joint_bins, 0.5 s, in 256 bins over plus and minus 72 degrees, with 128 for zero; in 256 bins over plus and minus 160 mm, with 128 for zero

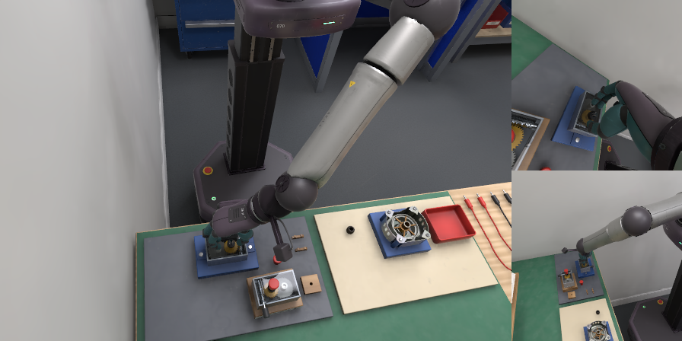R joints -17 85 -46 80 20 33 89, 539 -225 87, -1 -1 -100, -19 -98 1, 34, tips 15 22 124, 24 71 125, 6 71 125, -10 40 66, -21 39 58. Torso joints 902. Camera 806 -297 803, -51 21 -83, 25 97 9

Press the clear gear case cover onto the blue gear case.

128 130 128 126 128 128 129 87 128 128 128 128 128 128 128 128 128 128 128 128 127 128 129 128
